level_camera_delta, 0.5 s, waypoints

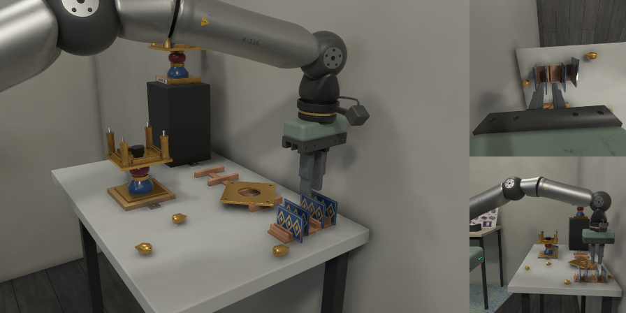R 138 279 668, -1 100 0, -80 -1 -59, 16. Base. Camera 357, 0 32 95, 100 -1 0

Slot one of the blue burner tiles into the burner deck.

R505508498500505499500 B500500500
